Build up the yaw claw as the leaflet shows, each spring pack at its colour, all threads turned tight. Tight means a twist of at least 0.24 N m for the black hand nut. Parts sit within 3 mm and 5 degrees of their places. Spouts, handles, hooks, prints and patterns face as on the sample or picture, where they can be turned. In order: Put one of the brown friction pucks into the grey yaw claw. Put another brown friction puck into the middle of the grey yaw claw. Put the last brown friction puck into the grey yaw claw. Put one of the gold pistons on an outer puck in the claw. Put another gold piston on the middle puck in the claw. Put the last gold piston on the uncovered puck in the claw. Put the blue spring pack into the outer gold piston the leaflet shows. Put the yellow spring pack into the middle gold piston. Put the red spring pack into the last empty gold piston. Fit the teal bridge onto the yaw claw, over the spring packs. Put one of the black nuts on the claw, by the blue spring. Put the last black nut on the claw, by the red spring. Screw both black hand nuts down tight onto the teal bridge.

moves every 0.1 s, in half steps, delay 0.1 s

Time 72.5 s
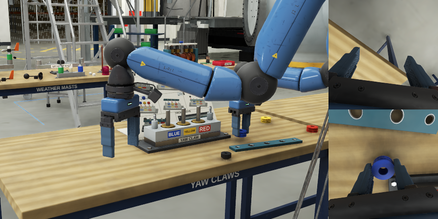C514 R569609629500600500423500436043e635545584 L473582494500600500453500412094e551538490

R421444461
R414448458
R414450458
R415450459
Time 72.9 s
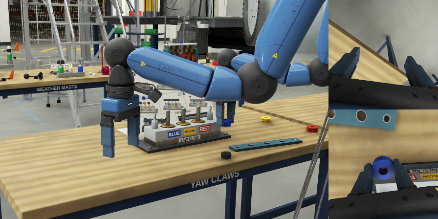C514 R551596621500600501423501436043e626544588 L473582494500600500453500412094e551538490

R414448462
R411446468
R407448477
R405452487
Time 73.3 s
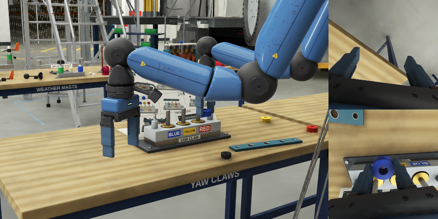C514 R532585613501600500423501436043e609541591 L473582494500600500453500412094e551538490

R402458499
R403466508
R412480512
R429492513
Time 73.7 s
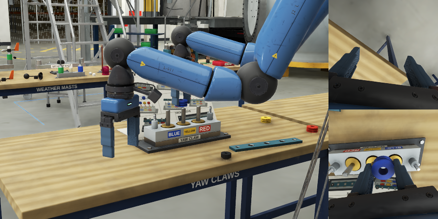C514 R510577613501600500423501436043e589531594 L473582494500600500453500412094e551538490

R456504511
R480512506
R495510502
hold
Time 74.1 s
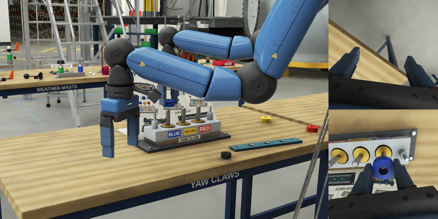C514 R501579615501600500423501436043e579523596 L472582494500600500453500412094e551538490

hold
hold
R499508502
R499516502
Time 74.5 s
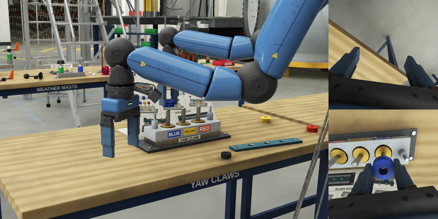C514 R501579615500600500423500436043e579523596 L473582494500600500453500412094e551538490

R500516500
R500516500
R502520501
R502524501
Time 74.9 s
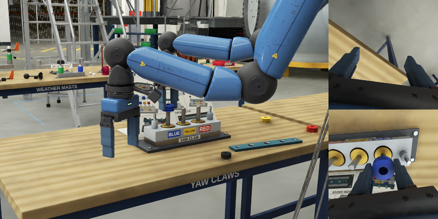C514 R501584615500600500423500436043e579523596 L473582494500600500453500412094e551538489

R501530498
R500534500
R500532500
R500528500
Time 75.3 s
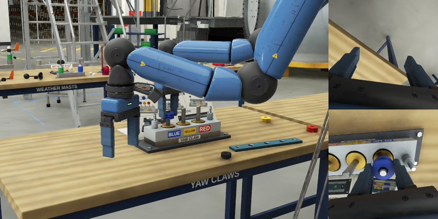C514 R501591615500600500423500436043e578522597 L473582494500600500453500412094e551538489

R501524498
R503520499499500502510
R500510500
R502504501
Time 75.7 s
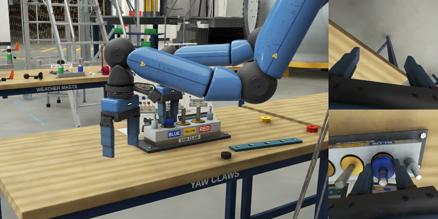C514 R501596615500600500423500436043e578522597 L473582494500600500453500412094e551538489

hold
hold
hold
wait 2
R500482500
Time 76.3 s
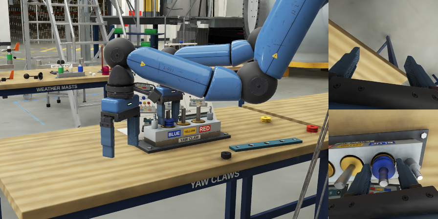C514 R501596615500600500423500436053e578522597 L473582494500600500453500412094e551538489

R500460500500500500508
R507438505
R513424515
R531430540
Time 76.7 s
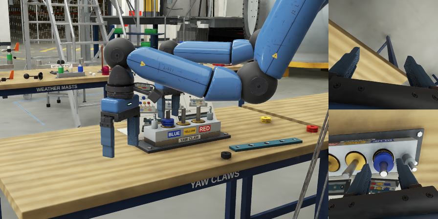C514 R502588616499600500423499436053e579523597 L473582494500600500453500412094e551538489

R551448564
R565474576
R572494580
R576506577
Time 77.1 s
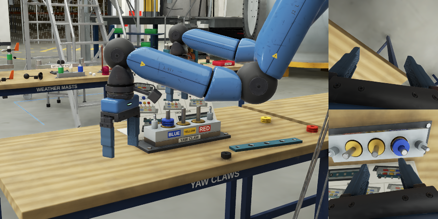C514 R511577628499600500423499436061e586528601 L473582494500600500453500412094e551538489

R577512573
R578516571
R581516568
R582518567
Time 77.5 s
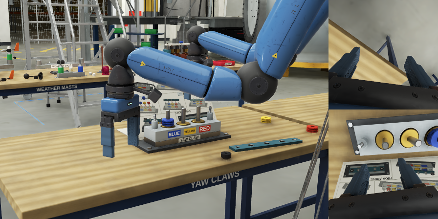C514 R528579644499600500423499436061e597533605 L473582494500600500453500412094e551538490

R583520565
R584520563
R586518564
R586520562
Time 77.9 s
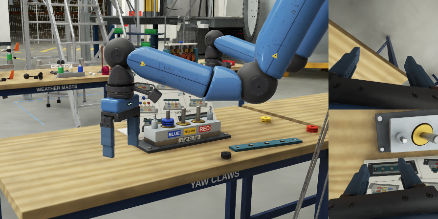C514 R547583659499600500423499436061e607537608 L473582494500600500453500412094e551538489

R585520561
R585520559
R585518559
R586518557
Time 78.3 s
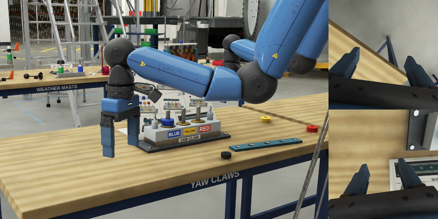C514 R566588672499600499423499436061e615538610 L473582494500600500453500412094e551538489

R588520558
R589520556
R589518556
R588520554
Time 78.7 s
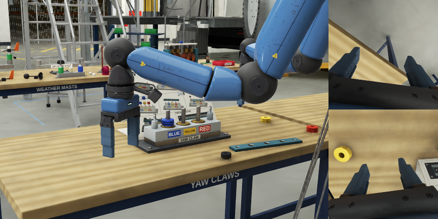C514 R586592685499600499423499436061e621538614 L473582494500600500453500412094e551538489

R584524552
R573526543
R557526534
R536524522
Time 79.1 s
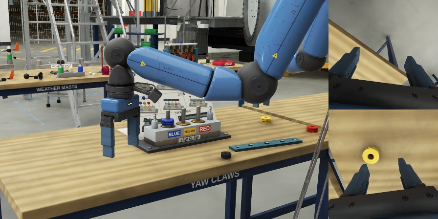C514 R604598696499600499423499436061e626537620 L473582494500600500453500412094e551538489

R518520510
R507512503
hold
hold
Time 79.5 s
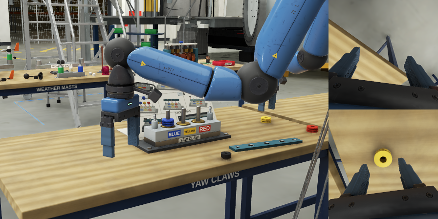C514 R609602699499600500423499436061e628536622 L473582494500600500453500412094e551538489

hold
hold
R500516500
R501532498
R501540498
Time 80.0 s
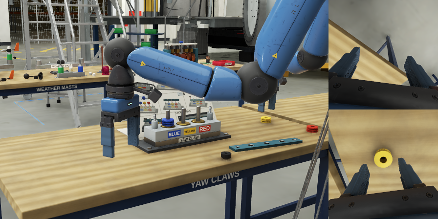C514 R609604699500600500423500436061e628536622 L473582494500600500453500412094e551538489

R500542500
R500534500
R501524498501500498460
R500512500501500498460
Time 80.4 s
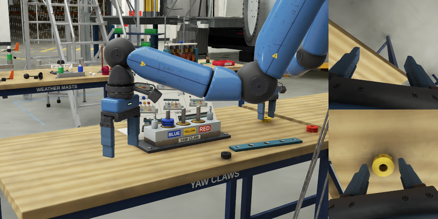C514 R609612699500600500423500436061e627535624 L473582494500600500453500412094e551538489

R500504500500500500460
R500500500502500501460
R500500500500500500460
R500500500500500500490
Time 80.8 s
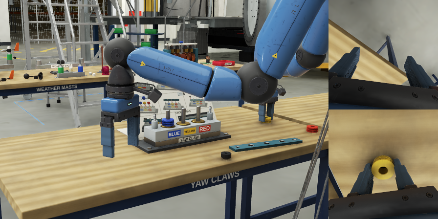C514 R609614699500600500423500436044e627535624 L473582494500600500453500412094e551538489

R500500500500500500490
R500500500500500500490
hold
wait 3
R497482497
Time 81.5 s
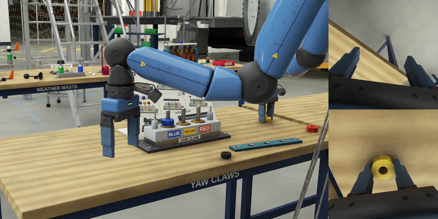C514 R609614699501600500423500436044e627535624 L473582494500600500453500412094e551538489

R491464492
R468454473
R444452454
R429456443
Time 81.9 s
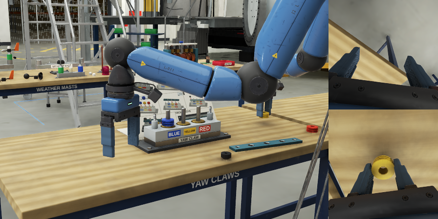C514 R604607695500600500423501436044e627537620 L473582494500600500453500412094e551538490

R424462439
R422466438499500502500
R422466440
R422462440
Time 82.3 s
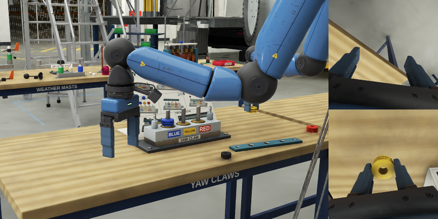C514 R587598682500600501423501436044e624540611 L473582494500600500453500412094e551538489

R422460440
R422460438
R424460439
R424460439
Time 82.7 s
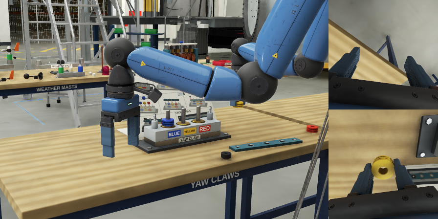C514 R570590668500600500423500436044e620541606 L473582494500600500453500412094e551538490

R422460438
R422462440
R422466440
R421470435
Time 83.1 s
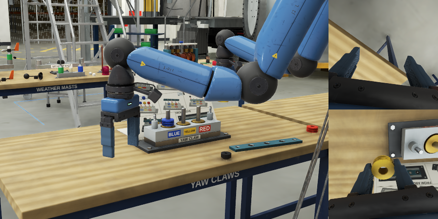C514 R553581655500600500423500436044e613540604 L473582494500600500453500412094e551538490

R421476435
R420480434
R420484434
R421490435
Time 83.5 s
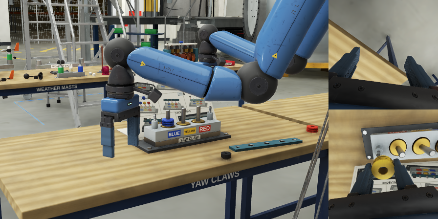C514 R535577640500600500423500436044e604537602 L473582494500600500453500412094e551538490

R423496436
R433502444
R448508455
R466512472
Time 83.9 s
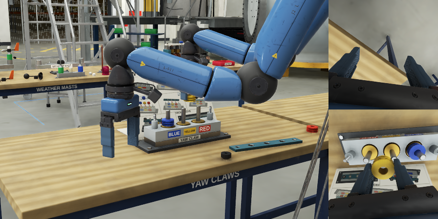C514 R519577627500600500423500436044e594533599 L473582494500600500453500412094e551538490

R482514486
R494508493
hold
hold
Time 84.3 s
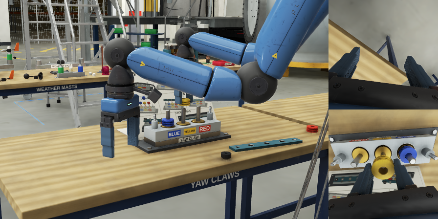C514 R516579624500600500423500436044e591531598 L473582494500600500453500412094e551538489

hold
R501506503
R500512504
R500516504
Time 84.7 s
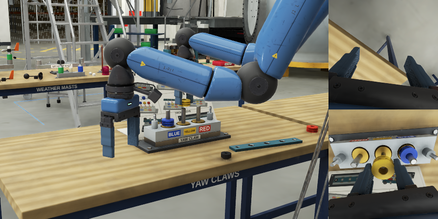C514 R516580624500600500423500436044e591531598 L473582494500600500453500412094e551538489

R499516502500498500500
R500520500
R501526498
R501530498
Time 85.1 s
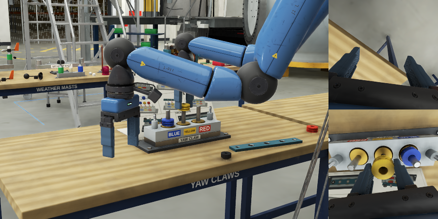C514 R515585625500600500423500436044e591531599 L473582494500600500453500412094e551538489

R500532500
R500532500
R500528500
R502522501
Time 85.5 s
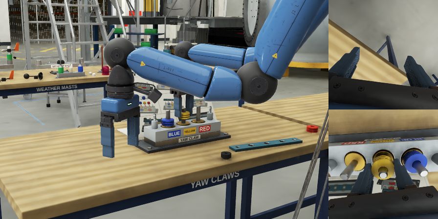C514 R515593625500600500423500436044e591531598 L473582494500600500453500412094e551538489

R502518501500500500510
R500512500
hold
hold
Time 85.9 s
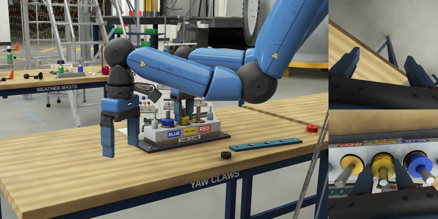C514 R515596625500600500423500436044e591531599 L473582494500600500453500412094e551538489

hold
hold
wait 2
R501482498
R503462499500500500508
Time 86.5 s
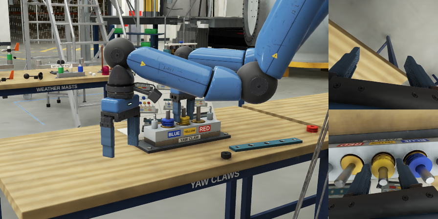C514 R515596625500600500423500436054e591531599 L473582494500600500453500412094e551538489

R507438499
R519422497
R549434497
R582462501
